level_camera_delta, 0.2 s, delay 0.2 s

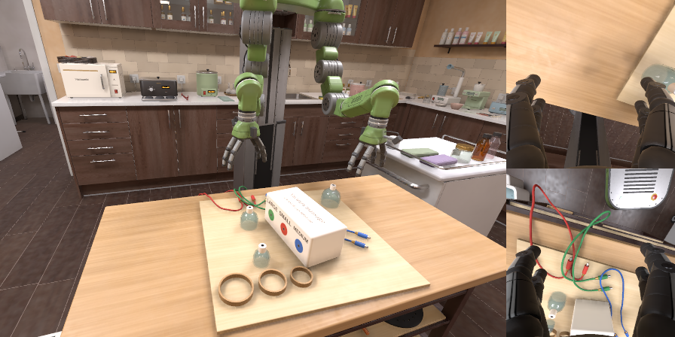R -11 354 843, 0 100 1, 82 0 57, 126, tips 18 -74 147, 18 74 147, -18 74 147, -18 -74 147. L 431 353 846, 0 100 0, -82 0 -58, 126, tips 18 74 147, 18 -74 147, -18 -74 147, -18 74 147. Base. Camera 479, 2 41 91, 100 -5 0

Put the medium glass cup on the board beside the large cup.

R501498504499500500500 L501499503500500500500 B505489516
